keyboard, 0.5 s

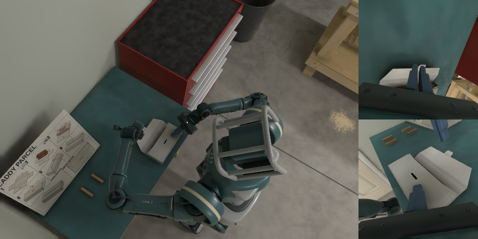R 84 1438 564, -70 56 -44, -53 0 84, 0. L -96 1415 569, 15 89 44, 47 -46 76, 5. Base. Camera 1491, 7 91 41, 100 -8 0

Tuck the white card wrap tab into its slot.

L> a9 f43 w2 e1 l4 z2
